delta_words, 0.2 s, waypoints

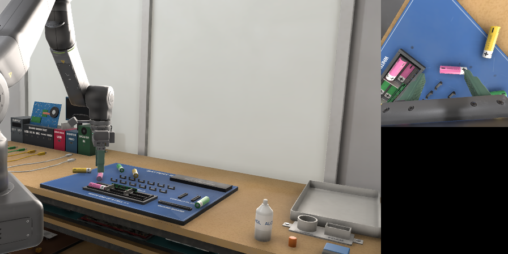R -283 306 1196, 0 100 -1, -30 1 95, 77. Base. Camera 368, 1 14 99, 100 -5 0

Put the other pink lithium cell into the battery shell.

R left 4 down 11 away 18 tipaway 1 cw 8 B500500500
